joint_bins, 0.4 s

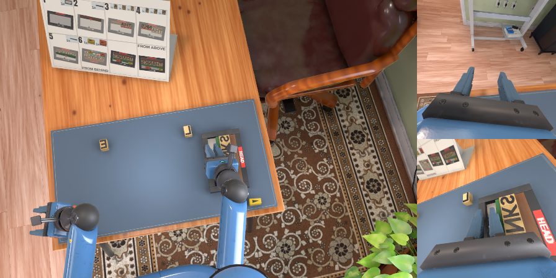R joints 19 -10 105 28 -48 161, 539 -287 791, 80 10 -59, -5 -97 -23, 16. L joints -21 -5 113 -54 -104 -101, 426 269 851, 22 75 -62, 96 -28 0, 54. Torso joints 623. Base. Camera 115 -167 2211, 31 -8 -95, -24 -97 0

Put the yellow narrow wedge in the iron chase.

128 128 131 127 126 130 45 128 128 128 128 128 128 147 128 128 128 128
